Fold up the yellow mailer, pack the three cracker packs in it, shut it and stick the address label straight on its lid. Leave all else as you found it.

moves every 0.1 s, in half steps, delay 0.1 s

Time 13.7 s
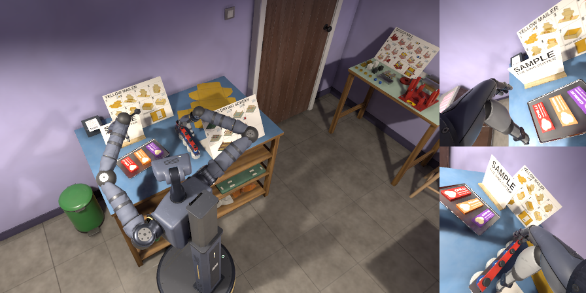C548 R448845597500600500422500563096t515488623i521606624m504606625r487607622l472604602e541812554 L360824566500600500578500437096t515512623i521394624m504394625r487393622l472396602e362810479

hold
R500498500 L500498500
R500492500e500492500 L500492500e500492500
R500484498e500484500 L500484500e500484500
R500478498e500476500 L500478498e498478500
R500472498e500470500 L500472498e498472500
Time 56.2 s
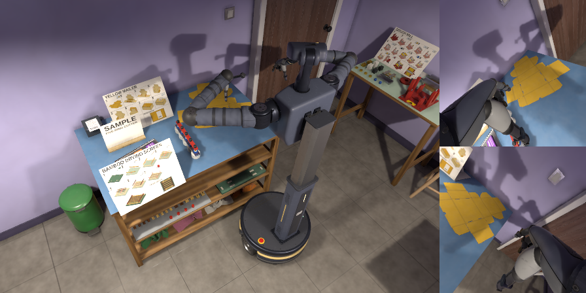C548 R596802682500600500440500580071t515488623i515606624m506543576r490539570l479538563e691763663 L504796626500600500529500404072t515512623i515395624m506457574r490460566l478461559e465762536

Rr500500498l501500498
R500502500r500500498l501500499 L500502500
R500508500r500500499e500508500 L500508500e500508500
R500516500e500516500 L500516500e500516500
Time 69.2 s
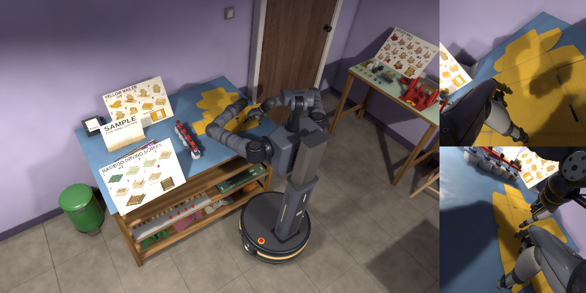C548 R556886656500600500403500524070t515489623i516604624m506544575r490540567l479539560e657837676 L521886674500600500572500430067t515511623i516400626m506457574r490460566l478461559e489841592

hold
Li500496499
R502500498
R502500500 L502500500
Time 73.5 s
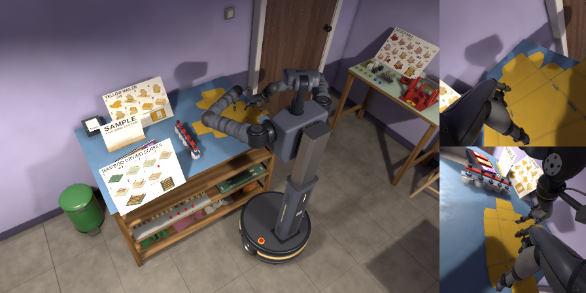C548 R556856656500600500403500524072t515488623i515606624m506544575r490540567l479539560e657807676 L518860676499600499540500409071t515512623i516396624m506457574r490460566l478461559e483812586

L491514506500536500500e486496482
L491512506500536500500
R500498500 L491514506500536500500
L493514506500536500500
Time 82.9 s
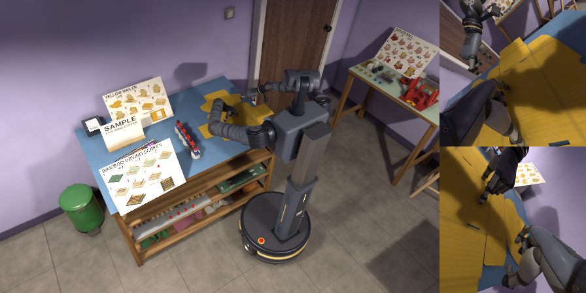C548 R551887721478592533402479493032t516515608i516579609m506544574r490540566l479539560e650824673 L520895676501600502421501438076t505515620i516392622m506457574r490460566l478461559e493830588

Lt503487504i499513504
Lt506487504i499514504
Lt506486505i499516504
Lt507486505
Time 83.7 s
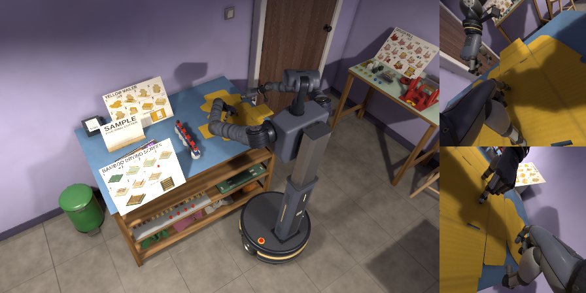C548 R551887721478592533402479493032t516515608i516579609m506544574r490540566l479539560e650824673 L520894677501600502420502440076t509516621i516394623m506457574r490460566l478461559e493830588

R499542504 Lt512488504
R496548503 Lt512490503
R496538503 Lt513491503i498515504
R492524500 Lt513492502
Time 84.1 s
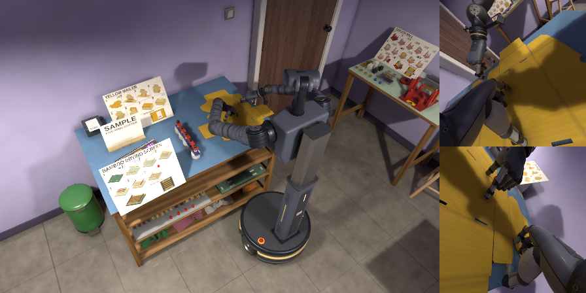C548 R551895721478592532402479493032t516515608i516579609m506544574r490540566l479539560e648830671 L520894677500600502420501440075t511515622i516394623m506457574r490460566l478461559e493830588

R485510499 Lt513492502
R483508495
R480508494e489492504 Lt512494501i498514503
R481506496e491492504 Li498514503
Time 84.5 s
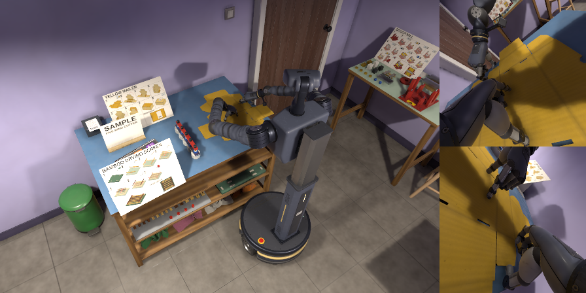C548 R549896720479592533402480493033t514513609i516579609m506544574r490540566l479539560e646829671 L520894677500600502420501440072t516513622i515396624m506457574r490460566l478461559e493830589

R483504497e494498501 Lt512495501
R487502497t503502499
R487498497t504503499 L493536493
Lt508495501
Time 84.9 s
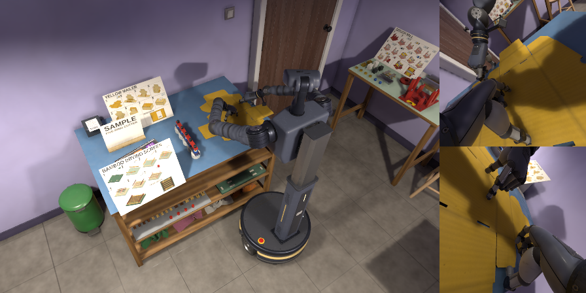C548 R549895720479592533402480493034t513512609i516579609m506544574r490540566l479539560e646828671 L520894678501600502420502440072t519514622i515398625m506457574r490460566l478461559e493830589

Rt505504498
R489502496 Lt506495501
Rt506505497 Lt505495501
Lt506495501
Lt504495501
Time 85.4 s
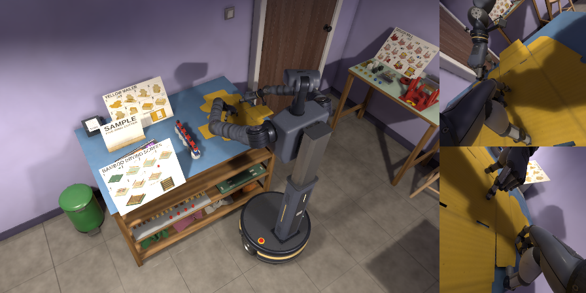C548 R549895720478592533402480493033t513513609i516579609m506544574r490540566l479539560e646828671 L520894677501600502420502440072t519514622i515398625m506457574r490460566l479461559e493830588

Rt506504497 L494534493t506495502
Lt503495502
Rt507504497 L493534493
R484502493 Lt501494501
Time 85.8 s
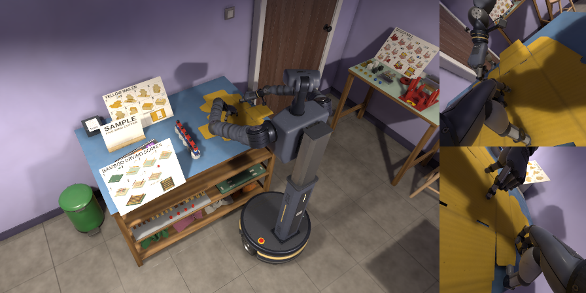C548 R549895720478592533402480493032t514515608i516579609m506544574r490540566l479539560e646828671 L520894677501600502420502440072t518515622i515399625m506457574r490460566l478461559e493830588

R482500491 Lt500494501i500510502
R482498491 Lt502494501
R482496491t507503498 Lt498494502
R484494491 Lt499494502
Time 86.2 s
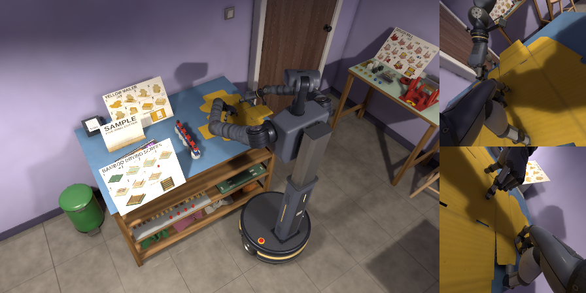C548 R549894720478592533402480493031t515515608i516579609m506544574r490540566l479539560e646828672 L520894677502600502421503439072t518515621i514399625m506457574r490460566l478461559e493831588

R482492491 Lt497493502
R482492491t507502498 Lt502494502
R480492490 Lt502494502i501510502
R480492490498502500500 Lt501494502
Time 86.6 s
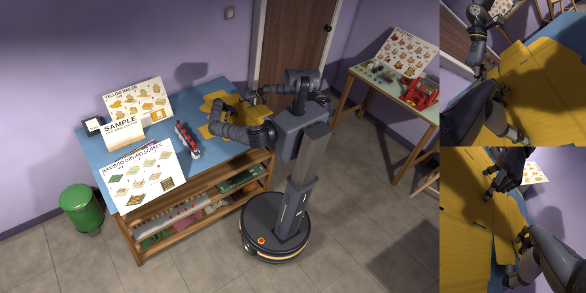C548 R548892720478592533402480493031t515515608i516579609m506544574r490540566l479539560e647826672 L520894677502600503421503439072t517515621i514399625m506457574r490460566l478461559e493831587

R477490488 Lt500493502
R475488487 Lt497493502
R472490485 Lt502494502
R468492484 Lt501494502i501510502
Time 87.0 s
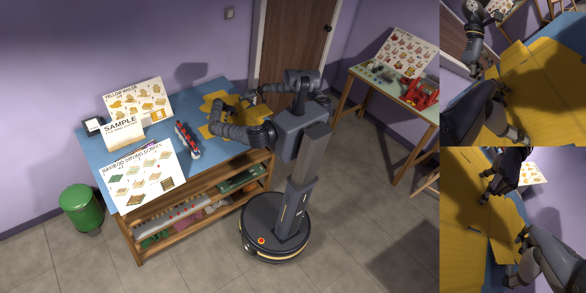C548 R547888719479592534402480493032t515515608i516579609m506544574r490540566l479539560e646822673 L520894677502600503421503439072t517515620i515399625m506457574r490460566l478461559e493831587

R468496484495502505500t507502499
R471500486494502509500
R469508486492504512500 Lt499493502i502510502
R464512485493506514500t506501500 Lt497493502
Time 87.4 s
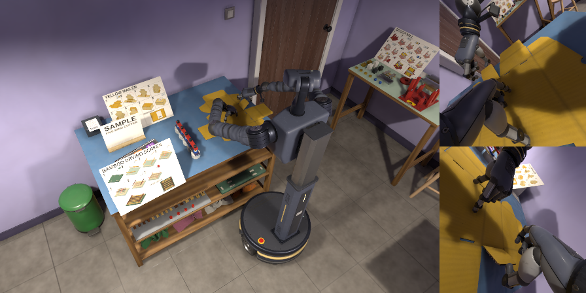C548 R543883717475591532403476495031t516515607i516579609m506544574r490540566l479539560e646822674 L520894677502600503421503439072t517515620i514399625m506457574r490460566l478461559e493831588

R459514482493506518500 Lt502494502
R458514486492506520500t503499501
R466498493492506522500 Lt502494502
R469500490494506522500t499500501 L497534495t500494502
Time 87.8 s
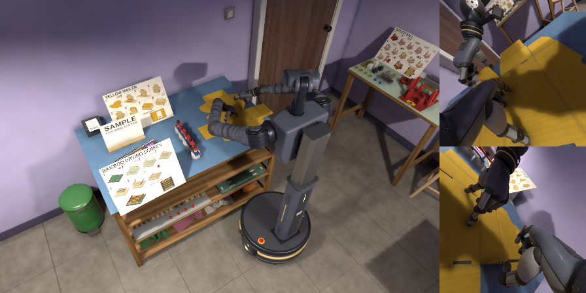C548 R535884713465589528407464500031t522515608i516579609m506544574r490540566l479539560e644827672 L520894677502600502421503438071t518514621i516398624m506457574r490460566l478461559e493830588

R469506488494506522500t498500501 Lt499495502i501511503
R467512488494506522500t497500500 Lt496494502
R469520490494506522500t497500500 Lt501495502
R474524491496506519500t497501500
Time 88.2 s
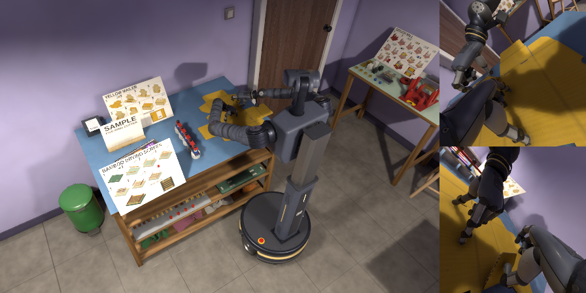C548 R529884710452584527414449506032t519514608i516579609m506544574r490540566l479539560e642838666 L520894677502600503421503438071t518514621i515399625m506457574r490460566l478461559e493831588

R478532494499504513500t497500500
R481536496 Lt500494502
R485530497 L496534493t499494502
R490518502 Lt501494502
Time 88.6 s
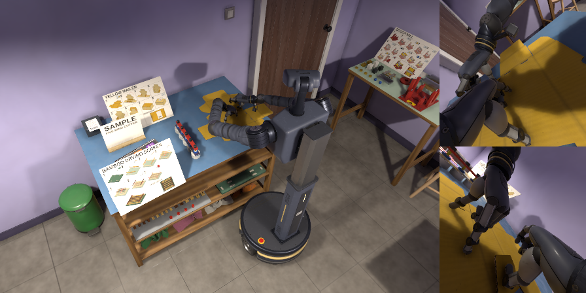C548 R525889708446580527418443508032t515515608i516579609m506544574r490540566l479539560e639847660 L520894677502600503421503439071t518514621i516399625m506457574r490460566l478461559e493831588

Lt501494502
Lt500494502
Lt499494502
Lt497494502
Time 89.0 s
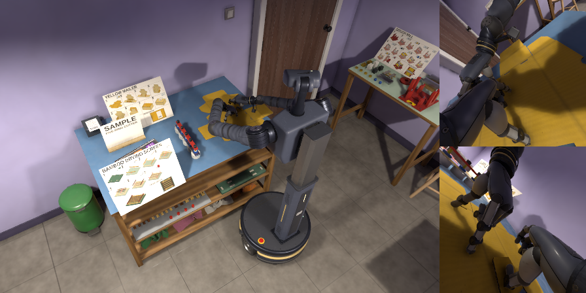C548 R524890708447580527418443509032t515514608i516579609m506544574r490540566l479539560e638848659 L520894677501600503421503439071t517514621i515399625m506457574r490460566l478461559e493831588

Rt501500500 Lt501494502
hold
Lt500494502
Lt502494502
Rt502500500 Lt501494502
Lt500494502
Lt502494501
hold
Lt500494502i503510502
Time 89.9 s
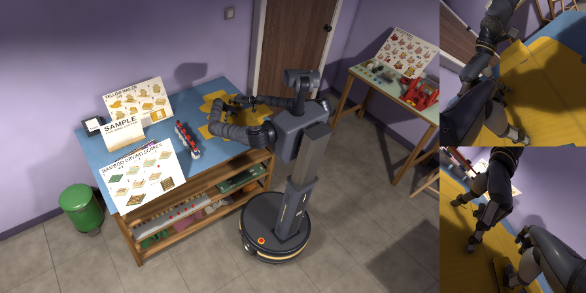C548 R524890708447580527418443509032t516514608i516579609m506544574r490540566l479539560e637848660 L520894677501600503421503439071t517514621i515399625m506457574r490460566l478461559e493831588

Lt498494502
Rt501501500 Lt502494502
Lt501494502
hold
Lt499494502
Rt501500500 Lt497494502
Lt502495502
Lt501495502
hold
Lt499494502
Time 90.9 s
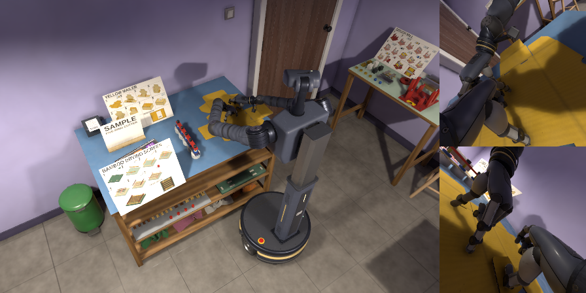C548 R524890708447580527418443509032t516515608i516579609m506544574r490540566l479539560e638848660 L520894677501600502421503438071t517514621i515398625m506457574r490460566l478461559e493831588

Lt502494502
Lt501494502
Lt500494502
Lt502494502
R498494502500498498500 L494536493495500503500
R508454511502492491500 L494538489495496503500
R518424517501490487500 L493538485t500494502
R526434509499496484500 L493538485495498503500t502494501
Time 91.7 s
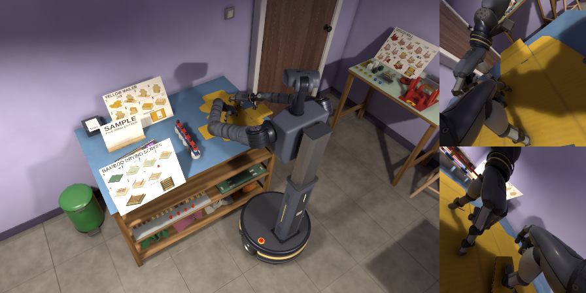C548 R526883709450582527415447505032t516515608i516579609m506544574r490540566l479539560e640842664 L520894677501600502423502437071t517514622i516398625m506457574r490460566l478461559e492830587

R529454500499502484500t499500500 Li501511503
R527466494497504484500 Lt501495501
R529478482492510489500 Lt499495502
R531488473488518492500 Lt503496502
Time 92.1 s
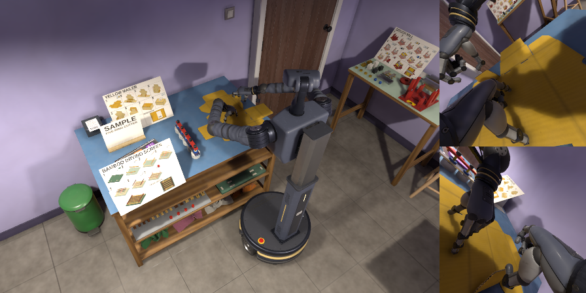C548 R534873707461588526410457508031t516515608i516579609m506544574r490540566l479539560e649823673 L520894677501600502423502436070t515512621i516397625m506457574r490460566l479461559e492830586

R533492473487520495500
R540490465485524495500 L494538489t502496501
R548490455482530491500 Lt499495501
R551488451482532491500 Lt503496501
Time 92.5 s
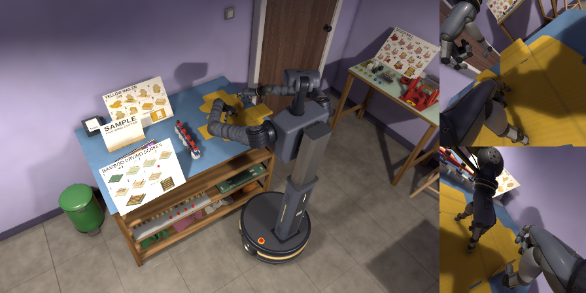C548 R544870698469593522412464530031t516515608i516579609m506544574r490540566l479539560e659831669 L520894677501600502423502436071t515513621i515397625m506457574r490460566l478461559e491830586

R553486450482532491500 Lt500495501
R550490447480532492500 Lt505496502
R543494442480532492500 Lt503496502
R522512428486532493500 Lt505496502
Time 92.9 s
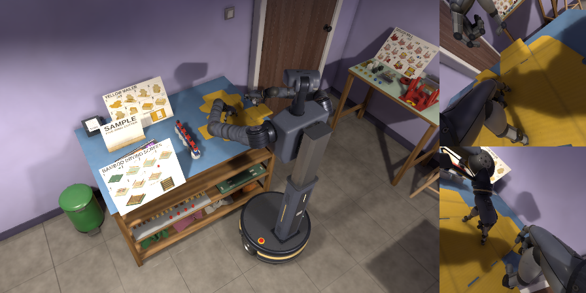C548 R556867685478596516421473555031t516515608i516579609m506544574r490540566l479539560e666835665 L520894677501600502423502436071t515513622i515397625m506457574r490460566l478461559e491830586

R498532411493534493500 Lt504496501
R482542402495534495500 Lt502495501
R477542400497534496500 Lt504496501
R479542400497536496500e418566460
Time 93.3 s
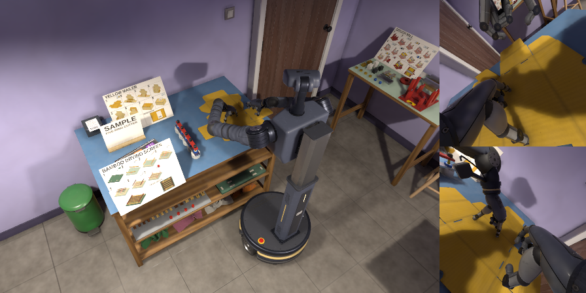C548 R556872668484597517435477572031t516515608i516579609m506544574r490540566l479539560e659844661 L520894677501600502423502436071t515513621i515397625m506457574r490460566l478461559e491830586

R482544402497534496500 Lt503496502
R485562429497524496500 Lt504496502
R489588466499510496500 Lt504496501
R494592491500502498500e507520476 Lt502496501
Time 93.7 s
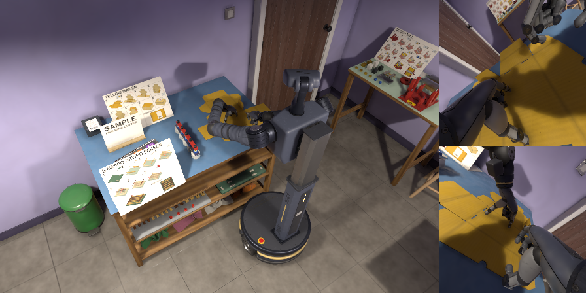C548 R553886650489598519452478585031t516515608i516579609m506544574r490540566l479539560e645859649 L520894676500600502423502436071t515513622i515397625m506457574r490460566l478461559e492830586

R496576501 Lt504496501
R494546509 Lt503496501
R489518517
R488506521 Lt502495501
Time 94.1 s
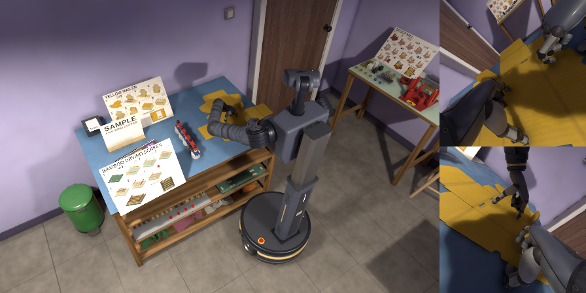C548 R552896651489598518452478585031t515515608i516579609m506544574r490540566l479539560e646861647 L520894676501600503423502436071t515512621i515397625m506457574r490460566l478461559e492830586

R488506521t500499500 Lt500495501
R490504518 Lt503496502
R491502516t501502500
R493500514 Lt504496502
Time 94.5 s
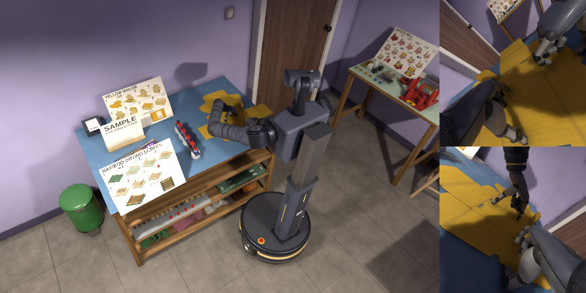C548 R552896652489598518452479585035t515511609i516579609m506544574r490540566l479539560e646860648 L520894676501600503423502436070t513512621i514397624m506457574r490460566l479461559e492831586

R493498514t501504499 Lt505496502
R493498514t501505499 Lt504496501
Rt501506498 Lt505496501
Rt500507498 Lt501495501
Rt500507497 Lt504496501
Rt500508497 Li503512503
